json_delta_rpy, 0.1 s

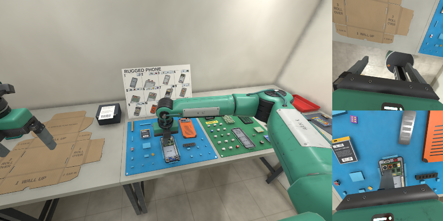R 547 -94 20, 1 0 -100, 0 -100 0, 0. L 431 324 236, 0 0 -100, 0 -100 0, 110. Base. Camera 137 -15 550, 77 -15 -62, -19 -98 0

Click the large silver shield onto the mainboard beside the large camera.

{"right": {"position": {"x": 0.2, "y": 0.0, "z": 3.9}, "rotation": {"roll": -0.1, "pitch": 0.1, "yaw": 0.0}}, "left": {"position": {"x": 0.5, "y": 0.1, "z": -0.2}}}
